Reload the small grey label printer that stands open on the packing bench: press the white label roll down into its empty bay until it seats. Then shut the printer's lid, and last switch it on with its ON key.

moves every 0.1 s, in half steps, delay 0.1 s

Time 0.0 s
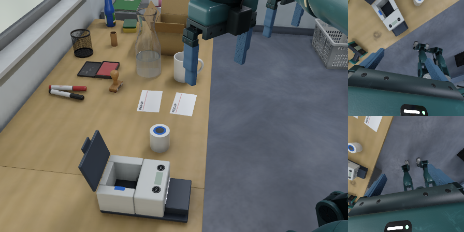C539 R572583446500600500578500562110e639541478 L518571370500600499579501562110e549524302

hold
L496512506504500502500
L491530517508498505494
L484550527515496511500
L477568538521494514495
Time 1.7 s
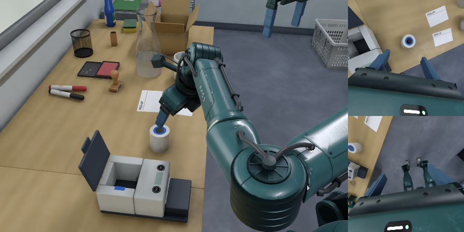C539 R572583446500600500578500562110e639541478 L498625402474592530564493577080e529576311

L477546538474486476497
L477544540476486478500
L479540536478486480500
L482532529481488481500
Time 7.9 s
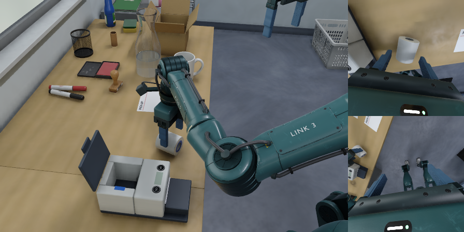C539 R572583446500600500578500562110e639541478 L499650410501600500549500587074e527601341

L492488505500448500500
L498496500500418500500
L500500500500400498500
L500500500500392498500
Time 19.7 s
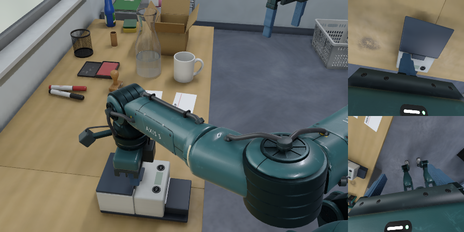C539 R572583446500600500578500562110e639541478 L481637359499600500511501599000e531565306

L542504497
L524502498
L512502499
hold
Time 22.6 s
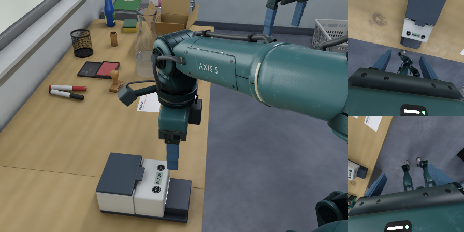C539 R572583446500600500578501562110e639541478 L501610358500600500511500599079e544535300

hold
hold
hold
hold
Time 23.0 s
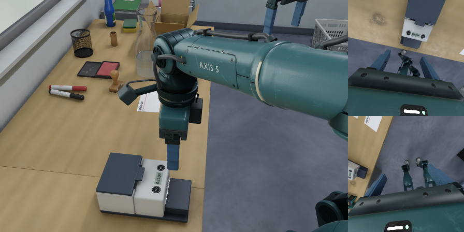C539 R572583446500600500578501562110e639541478 L501610358500600500511500599080e544535300

hold
hold
hold
hold
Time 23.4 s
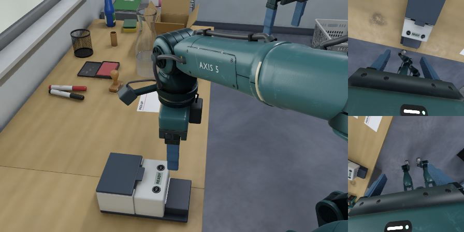C539 R572583446500600500578501562110e639541478 L501610358500600500511500599080e544535300

done
